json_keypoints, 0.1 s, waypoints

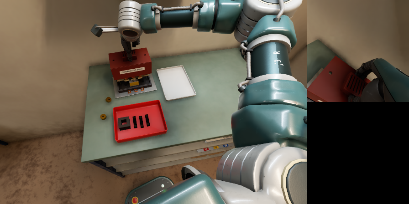R 620 -143 197, 0 1 -100, 99 -16 0, 37, tips 15 20 124, 24 73 125, 6 73 125, -10 42 56, -22 41 51. Base. Head -24 57. Camera 118 -33 605, 49 -22 -84, -41 -91 0
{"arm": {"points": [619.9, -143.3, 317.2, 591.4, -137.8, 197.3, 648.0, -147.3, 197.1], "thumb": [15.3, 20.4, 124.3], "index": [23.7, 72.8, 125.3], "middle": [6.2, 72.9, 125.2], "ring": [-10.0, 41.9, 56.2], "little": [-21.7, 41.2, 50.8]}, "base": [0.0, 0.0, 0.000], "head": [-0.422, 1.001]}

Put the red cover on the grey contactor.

{"arm": {"points": [619.4, -142.0, 287.8, 598.2, -138.3, 167.8, 640.7, -145.8, 167.8], "thumb": [19.0, 59.8, 108.4], "index": [21.5, 50.9, 119.2], "middle": [5.4, 51.0, 116.9], "ring": [-9.6, 40.7, 57.1], "little": [-21.4, 41.3, 50.8]}, "base": [0.1, 0.0, 0.001], "head": [-0.416, 0.993]}
